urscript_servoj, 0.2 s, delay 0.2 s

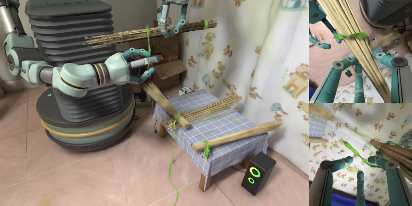R joints 40 0 -32 64 -95 76 79, 533 162 597, -5 100 0, 1 0 100, 42, tips 0 -29 147, 25 15 147, -25 14 147. L joints 106 47 -104 95 -102 105 -166, 486 250 672, -14 -13 -98, -99 0 14, 28, tips 0 41 147, 8 -10 147, -8 -10 147. Torso joints 25. Camera 1063 -102 834, -74 38 -56, 47 88 -2
servoj([0.6941, -0.0008, -0.5590, 1.1193, -1.6662, 1.3254, 1.3713]) # right
rq_move(180) # right
set_thumb([0.000, -0.029, 0.147]) # right
set_index([0.025, 0.015, 0.147]) # right
set_middle([-0.025, 0.014, 0.147]) # right
servoj([1.8484, 0.8133, -1.8161, 1.6656, -1.7793, 1.8316, -2.8959]) # left
rq_move(204) # left
set_thumb([0.000, 0.041, 0.147]) # left
set_index([0.008, -0.010, 0.147]) # left
set_middle([-0.008, -0.010, 0.147]) # left
set_torso([0.025])

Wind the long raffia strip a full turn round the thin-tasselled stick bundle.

servoj([0.6900, 0.0140, -0.5557, 1.1333, -1.6619, 1.3323, 1.3735]) # right
rq_move(179) # right
set_index([0.026, 0.015, 0.147]) # right
servoj([1.8496, 0.8128, -1.8162, 1.6644, -1.7784, 1.8336, -2.8974]) # left
rq_move(231) # left
set_thumb([0.000, 0.012, 0.136]) # left
set_index([-0.005, 0.010, 0.135]) # left
set_middle([0.007, 0.008, 0.135]) # left
